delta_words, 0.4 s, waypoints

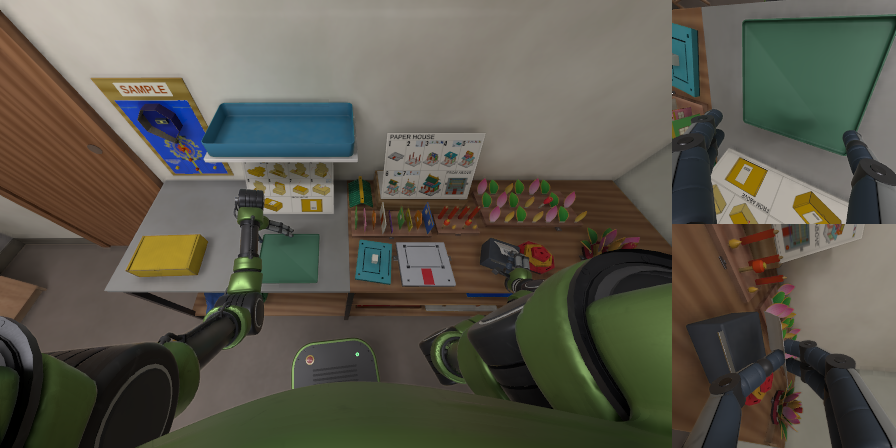R 658 775 347, 39 28 88, 12 -96 25, 0, tips 0 -7 145, 12 7 146, -12 7 146. L -253 802 452, 39 92 1, -92 39 -3, 126, tips 0 75 145, 12 -74 147, -12 -74 146. Base. Head -6 57. Camera 1725, 0 84 54, 100 0 0

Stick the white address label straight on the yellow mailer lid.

R left 1 up 1 tipaway 0 open 1t500508497i500494497m500493497 L left 1 tipaway 0t500500500i500500500m500500500 B507572501 E501500
